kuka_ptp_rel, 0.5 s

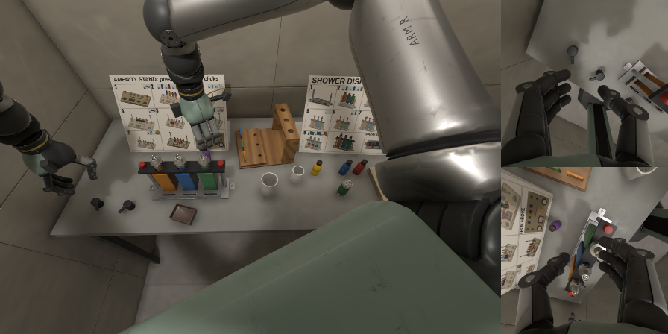R joints 118 17 -117 94 -70 25 -20, 551 -83 236, 0 0 -100, -100 -8 0, 45, tips 0 -32 145, 23 30 146, 0 30 146, -23 30 147. L joints 115 33 -130 86 -68 21 -123, 597 285 178, -1 4 -100, 13 -99 -4, 41, tips 0 30 145, 23 -29 147, 0 -29 147, -23 -29 147. Torso joints 752. Base. Head -26 55. Camera 121 -31 667, 51 -25 -82, -43 -90 0

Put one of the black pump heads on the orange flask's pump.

R: PTP_REL {A1 -2.92, A2 9.96, A3 -5.52, A4 4.91, A5 3.72, A6 -6.56, A7 -5.55}
R: GRIP(44.0)
L: PTP_REL {A1 -14.44, A2 -1.24, A3 3.69, A4 -14.83, A5 1.53, A6 -5.85, A7 -7.11}
L: GRIP(41.5)
